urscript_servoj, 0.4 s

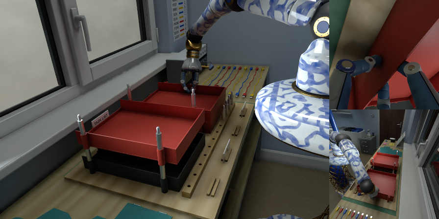R joints 35 72 -4 53 22 69 -137, 555 -274 77, 0 37 -93, 0 93 37, 1, tips 0 -14 145, 5 2 146, -6 2 146. Torso joints 584. Base. Camera 152 784 519, 41 -81 -42, -90 -42 -8
servoj([0.6068, 1.2645, -0.0656, 0.9290, 0.3880, 1.2090, -2.3936])
rq_move(253)
set_thumb([0.000, -0.014, 0.145])
set_index([0.005, 0.002, 0.146])
set_middle([-0.006, 0.002, 0.146])
set_torso([0.584])
set_base([0.000, 0.000, 0.0000])

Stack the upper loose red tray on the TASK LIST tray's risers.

servoj([0.6080, 1.2615, -0.0652, 0.9287, 0.3880, 1.2132, -2.3939])
rq_move(183)
set_thumb([0.000, 0.016, 0.125])
set_index([-0.030, -0.018, 0.110])
set_middle([0.029, -0.017, 0.110])
